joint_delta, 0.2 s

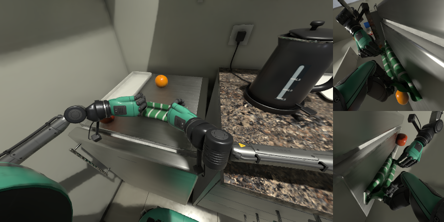R joints 87 31 -93 129 3 -61 4, 483 87 909, 93 0 -38, 0 100 0, 0, tips 15 32 124, 20 45 124, 4 45 125, -12 47 122, -28 49 109. L joints -26 58 33 136 95 -31 -107, 484 261 910, 93 -1 -37, 1 100 0, 0, tips 15 -28 123, 20 -42 123, 4 -43 123, -13 -46 122, -27 -49 109. Torso joints 168. Base. Camera 181 29 1213, 66 27 -70, 31 -95 -7

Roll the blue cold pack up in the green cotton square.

R501499499500499497498500t501507498i500496498m500499499r500500500l500500500 L497497502501498499500501t501501500i501500500m500499500r500499500l500499500 B500500500
